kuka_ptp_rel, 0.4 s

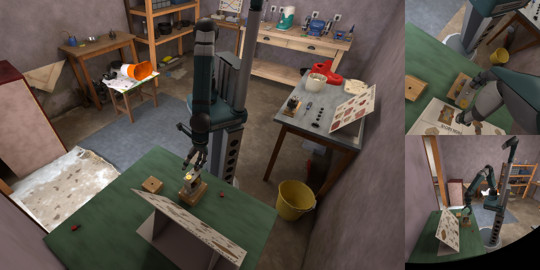R joints -62 23 112 46 -137, 301 387 197, 57 19 -80, -76 -27 -60, 71, tips 15 2 124, 24 87 125, 6 88 125. Torso joints 709. Base. Camera 508 912 883, -33 -67 -67, -91 42 2

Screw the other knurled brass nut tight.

PTP_REL {A1 0.43, A2 0.55, A3 -0.48, A4 0.06, A5 6.41}
GRIP(78.9)
SET_index({index_x 0.9, index_y 5.1, index_z -0.1})
SET_middle({middle_x -0.4, middle_y 2.6, middle_z 0.3})
